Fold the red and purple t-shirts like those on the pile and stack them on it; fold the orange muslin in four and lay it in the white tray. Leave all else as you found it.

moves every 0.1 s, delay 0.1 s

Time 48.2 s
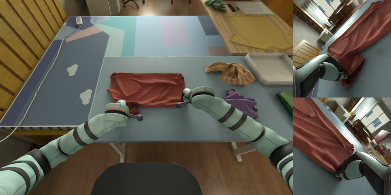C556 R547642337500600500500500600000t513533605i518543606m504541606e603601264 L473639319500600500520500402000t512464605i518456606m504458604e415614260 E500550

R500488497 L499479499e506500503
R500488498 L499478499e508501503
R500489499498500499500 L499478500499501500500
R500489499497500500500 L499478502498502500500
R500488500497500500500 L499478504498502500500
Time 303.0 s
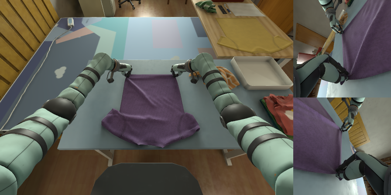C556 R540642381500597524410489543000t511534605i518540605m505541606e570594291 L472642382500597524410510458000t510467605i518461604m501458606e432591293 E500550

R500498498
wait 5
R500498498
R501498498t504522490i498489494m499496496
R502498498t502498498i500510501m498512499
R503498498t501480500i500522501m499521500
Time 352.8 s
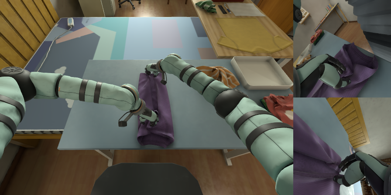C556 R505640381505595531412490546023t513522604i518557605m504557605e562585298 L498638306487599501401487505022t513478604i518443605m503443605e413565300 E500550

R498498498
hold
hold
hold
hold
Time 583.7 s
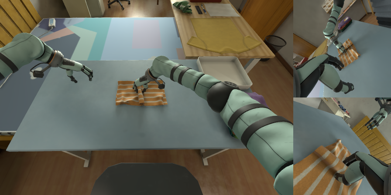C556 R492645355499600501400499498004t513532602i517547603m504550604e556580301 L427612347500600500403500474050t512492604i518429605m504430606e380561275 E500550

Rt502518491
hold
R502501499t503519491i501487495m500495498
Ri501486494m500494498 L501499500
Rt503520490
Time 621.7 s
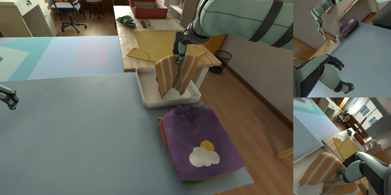C546 R531561354500600500479500598000t513534603i517545605m503544604e598520288 L411570298500600500411500455050t512492604i518429605m504430606e371539221 E488528

hold
hold
hold
hold
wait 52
R500493498
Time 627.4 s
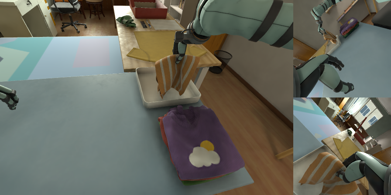C546 R531561354500600500479500598000t513534603i517545605m503544604e598520288 L411570298500600500411500455050t512492604i518429605m504430606e371538221 E488528

R498487498
R495480498
R493476497
R490479497
R487485496
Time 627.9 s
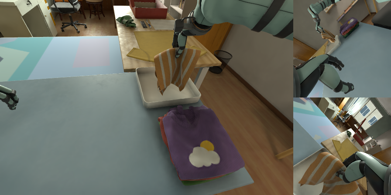C546 R528553353500600500479500598000t513534603i517545605m503544604e595516289 L411570298500600500411500455050t512492604i518429605m504430606e371538221 E488528

R483492495
R481496494
R478498492
R475498490
R473497489
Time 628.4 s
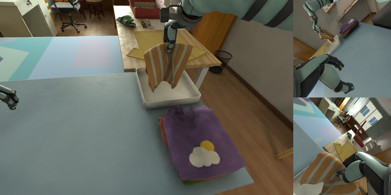C546 R517550350500600500480500598000t513534603i517545605m503544604e587514292 L411570298500600500411500455050t512492604i518429605m504430606e371538221 E488528

R472497489
R471498488
R470499487e475493505
R469498486
R470498485
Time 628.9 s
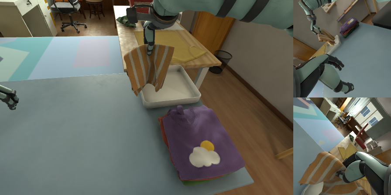C546 R501550344500600500480500598000t513534603i517545605m503544604e575510294 L411570298500600500410500455050t512492604i518429605m504430606e371539221 E488528

R471499485
R472498485
R473498485
R475499485
R477499484
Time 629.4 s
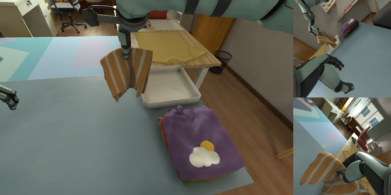C546 R485550337500600500479500598000t513534603i517545605m503544604e562507295 L411570298500600500411500455050t512492604i518429605m504430606e371539221 E488528

R478499481
R479501477
R479502474
R480503472
R481504471
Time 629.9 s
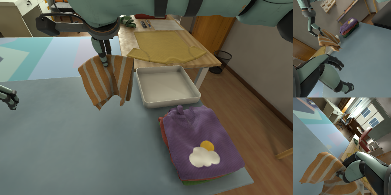C546 R472551325500600500480500598000t513534603i517545605m503544604e551504292 L411570298500600500411500455050t512492604i518429605m504430606e371539221 E488528

R484506473
R486508476
R489509482
R493511487
R496515491
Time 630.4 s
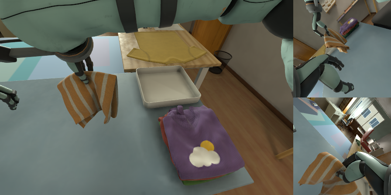C546 R464556313500600500479500598000t513534603i517545605m503544604e543503290 L411570299500600500411500455050t512492604i518429605m504430606e371539221 E488528

R498518495
R499516497
R500511498
R501505499
hold
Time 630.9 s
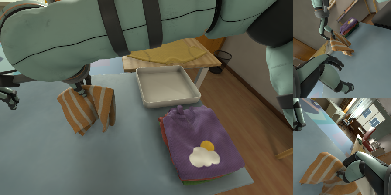C546 R462565311500600500479500598000t513534603i517545605m503544604e541506292 L411570299500600500411500455050t512492604i518429605m504430606e371539221 E488528

hold
hold
hold
R500499502
R500501505499500500500
R500502508
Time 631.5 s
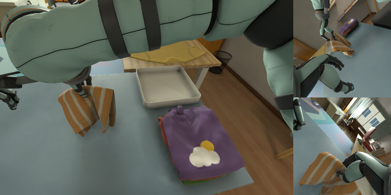C546 R462566312500600499479501598000t513534603i517545605m503544604e541507292 L411570299500600500411500455050t512492604i518429605m504430606e371539221 E488528

R499503512499500500500
R498505514499500500500
R498506516498500500500
R498506516498500500500
R498507516
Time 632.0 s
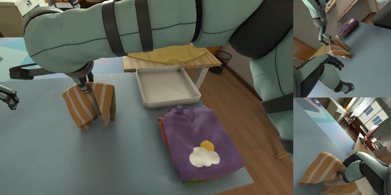C546 R460569320501600496479504598000t513534603i517545605m503544604e540512295 L411570298500600500411500455050t512492604i518429605m504430606e371539221 E488528

R498507516499500500500
R498508516498500500500
R498508516
R498508515499500500500
R498508515
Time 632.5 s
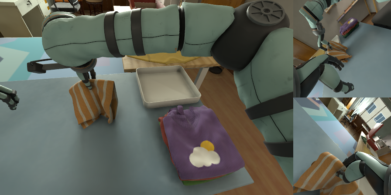C546 R459574329502600493479508598000t513534603i517545605m503544604e537519297 L411570298500600500411500455050t512492604i518429605m504430606e371539221 E488528

R498509515499501500500
R498509514
R498509514499500500500
R498510514
R498511513499500500500
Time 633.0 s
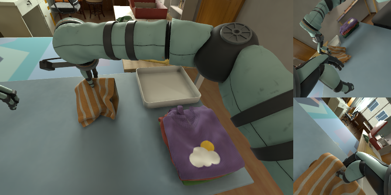C546 R457580338502599490480510597000t513534603i517545605m503544604e533526298 L411570298500600500411500455050t512492604i518429605m504430606e371539221 E488528

R499511513499500500500
R499511513499500500500
R499512513499500500500
R498513512
R498513511499500501500
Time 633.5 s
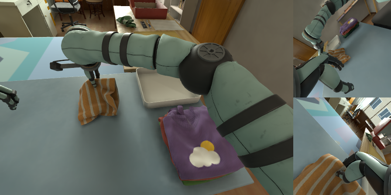C546 R455588346503599487480513597000t513534603i517545605m503544604e528534297 L411570298500600500411500455050t512492604i518429605m504430606e371539221 E488528

R499513510
R500514508500500500500
R500514507
R500514506
R500512505
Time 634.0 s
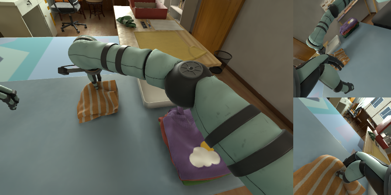C546 R454596351503599486480514597000t513534603i517545605m503544604e522542296 L411570298500600500411500455050t512492604i518429605m504430606e371539221 E488528

R501509503
R502505501
R501501500
hold
R502499498
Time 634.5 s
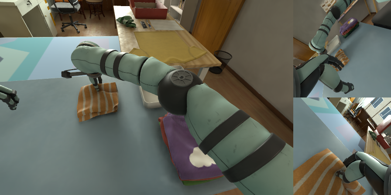C546 R453600352503599486480514597000t513534603i517545605m503544604e520545295 L411570298500600500411500455050t512492604i518429605m504430606e371539221 E488528

hold
hold
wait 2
R502498497
R503498497
hold
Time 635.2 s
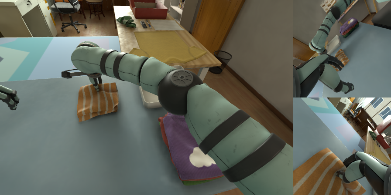C546 R454600352503599486480514597000t513534603i517545605m503544604e521544295 L411570298500600500411500455050t512492604i518429605m504430606e371539221 E488528

hold
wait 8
R502495497
R502490496501500500500
R503485495
R503481494502500501500
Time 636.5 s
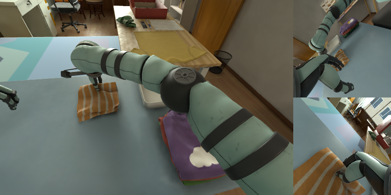C546 R454597352503599487480513597000t513534603i517545605m503544604e523542296 L411570298500600500411500455050t512492604i518429605m504430606e371539221 E488528

R503478492502500501500e507484502
R504475492502500501500
R504474492502500500500
R503474491502500500500
R503474490502500501500
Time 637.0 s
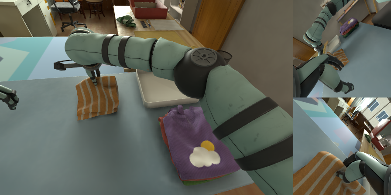C546 R455585348502600491480509598000t513534603i517545605m503544604e528532297 L411570298500600500411500455050t512492604i518429605m504430606e371538221 E488528

R504473490502500501500
R505473489502500500500
R505472488502500500500
R506473488502500500500
R506474488502500500500
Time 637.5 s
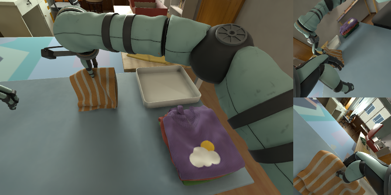C546 R456571343501600496480504598000t513534603i517545605m503544604e533522297 L411570298500600500410500455050t512492604i518429605m504430606e371538221 E488528

R506475490
R506477492501500501500
R506480494502500501500
R507482496502500500500
R511483499
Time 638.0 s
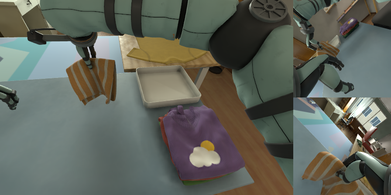C546 R459560339500600500480500598000t513534603i517545605m503544604e538515295 L411570298500600500411500455050t512492604i518429605m504430606e371539221 E488528

R515484501e510492499
R520485502
R524486502
R527488503
R528489504
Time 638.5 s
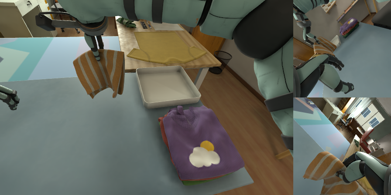C546 R469553341500600500480500598000t513534603i517545605m503544604e548511296 L411570299500600500410500455050t512492604i518429605m504430606e371539221 E488528

R528491505
R527494505
R526496504
R525497503
R525498503
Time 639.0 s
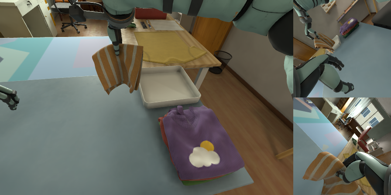C546 R483550343500600500480500598000t513534603i517545605m503544604e561510296 L411570299500600500411500455050t512492604i518429605m504430606e371539221 E488528

R526499504
R526499504
R526498504
R526498504
R526498504
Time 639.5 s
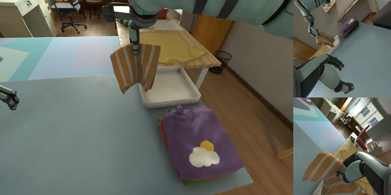C546 R496550346500600500480500598000t513534603i517545605m503544604e573511295 L411570299500600500411500455050t512492604i518429605m504430606e371539221 E488528

R526499504
R527499504
R526498504
R525498504
R525499504
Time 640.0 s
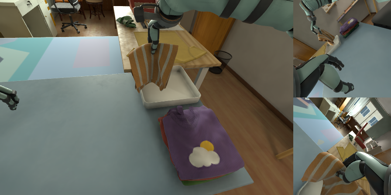C546 R510550349500600500480500598000t513534603i517545605m503544604e584514293 L411570299500600500411500455050t512492604i518429605m504430606e371539221 E488528

R525499504
R524498504
R523499503
R524504503e515503493
R524508502
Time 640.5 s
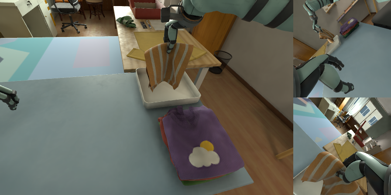C546 R523551352500600500480500598000t513534603i517545605m503544604e593515289 L411570299500600500411500455050t512492604i518429605m504430606e371539221 E488528

R522512500
R517516498
R510520495
R505520491
R503514488
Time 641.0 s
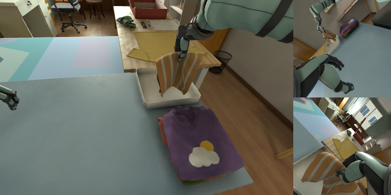C546 R532560351500600500480500598000t513534603i517545605m503544604e600520287 L411570299500600500411500455050t512492604i518429605m504430606e371539221 E488528

R503507486
R503503486
R503500489
R502499493
hold
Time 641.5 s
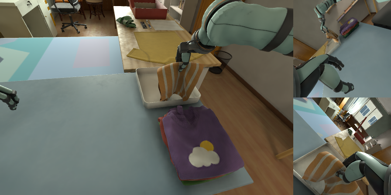C546 R533563345500600500480500598000t513534603i517545605m503544604e603520284 L411570299500600500411500455050t512492604i518429605m504430606e371539221 E488528

hold
hold
hold
R500498499
R499498500
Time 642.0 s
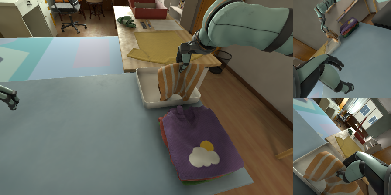C546 R533563345500600500480500598000t513534603i517545605m503544604e603520284 L411570299500600500411500455050t512492604i518429605m504430606e371539221 E488528

hold
hold
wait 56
R500500502
R499501505499500500500
R498503508
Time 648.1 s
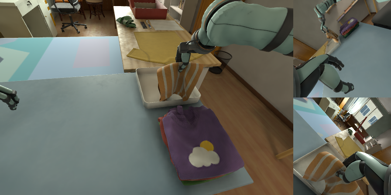C546 R532564346500600500480500598000t513534603i517545605m503544604e602520286 L411570299500600500411500455050t512492604i518429605m504430606e371539221 E488528

R498505511499500500500
R497506514499500500500
R497507516499500500500
R497508516498500499500
R497508516
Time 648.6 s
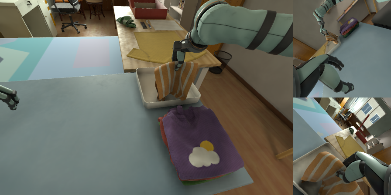C546 R531568354501600496480504598000t513534603i517545605m503544604e597523290 L411570299500600500411500455050t512492604i518429605m504430606e371539221 E488528

R497509515499500500500
R497509515499500500500
R497509516
R497509516500500500500
R497509515499500500500
